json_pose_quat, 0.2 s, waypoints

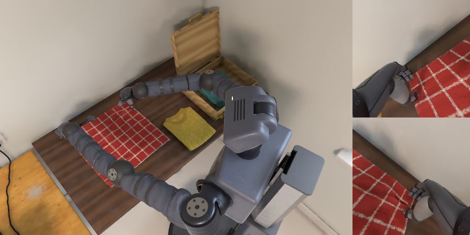R 684 -172 19, -1 0 -100, 96 -27 -1, 39, tips 15 20 125, 21 74 125, 4 73 125, -12 74 121, -28 75 109. L 780 124 20, -1 0 -100, -96 27 1, 38, tips 15 -20 124, 21 -73 125, 4 -73 125, -13 -73 122, -28 -76 109. Base. Camera 14 508 1266, 28 -49 -82, -84 -54 4
{"right": {"position": [0.684, -0.172, 0.019], "rotation": [0.001, -0.797, -0.604, 0.004], "gripper": 0.039, "thumb": [0.015, 0.020, 0.125], "index": [0.021, 0.074, 0.125], "middle": [0.004, 0.073, 0.125], "ring": [-0.012, 0.074, 0.121], "little": [-0.028, 0.075, 0.109]}, "left": {"position": [0.780, 0.124, 0.020], "rotation": [0.003, 0.603, -0.798, -0.004], "gripper": 0.038, "thumb": [0.015, -0.020, 0.124], "index": [0.021, -0.073, 0.125], "middle": [0.004, -0.073, 0.125], "ring": [-0.013, -0.073, 0.122], "little": [-0.028, -0.076, 0.109]}, "base": [0.000, 0.000, 0.000]}

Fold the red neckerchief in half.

{"right": {"position": [0.684, -0.172, 0.016], "index": [0.021, 0.074, 0.126], "middle": [0.005, 0.074, 0.125], "ring": [-0.013, 0.073, 0.122]}, "left": {"position": [0.780, 0.124, 0.017], "thumb": [0.015, -0.021, 0.125], "little": [-0.028, -0.075, 0.110]}}
